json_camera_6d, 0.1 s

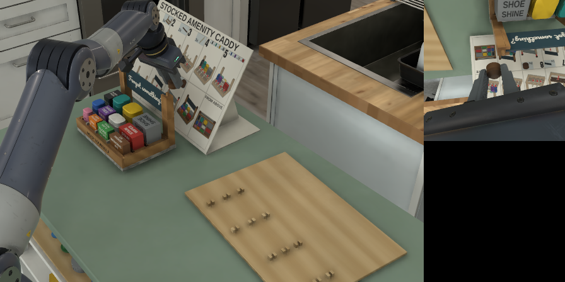R -97 -149 1479, 27 54 80, -79 -35 50, 25. Base. Camera 963, 0 -81 -59
{"arm": {"position": [-0.097, -0.149, 1.479], "rotation": [-0.551, 0.763, -0.338, -0.791, -0.348, 0.502], "gripper": 0.025}, "base": [0.000, 0.000, 0.000]}

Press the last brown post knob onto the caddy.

{"arm": {"position": [-0.113, -0.149, 1.494], "rotation": [-0.538, 0.768, -0.347, -0.802, -0.340, 0.492], "gripper": 0.000}, "base": [0.000, 0.000, 0.000]}
